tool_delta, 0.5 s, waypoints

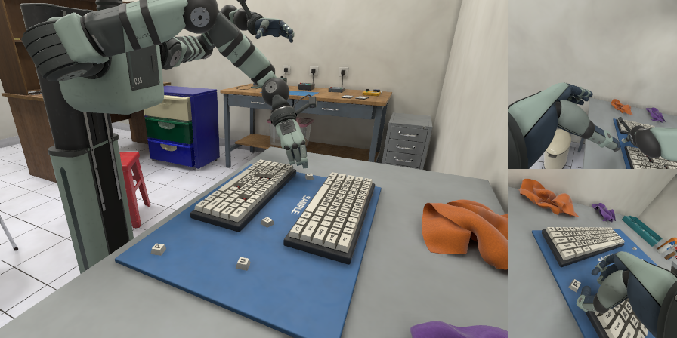R 124 270 691, 33 94 -1, -1 -1 -100, 15, tips 14 20 90, 14 59 92, 5 37 62, -8 34 55. L 62 -32 1012, 1 42 -91, -100 9 3, 81, tips 13 10 103, 18 -89 104, 3 -89 105, -11 -90 102. Base. Camera 311, 0 37 93, 100 0 0

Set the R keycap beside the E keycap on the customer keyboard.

R502496519502500494501t500499500i500500500m500500500r500500500 L500500500500500500500 B500500500
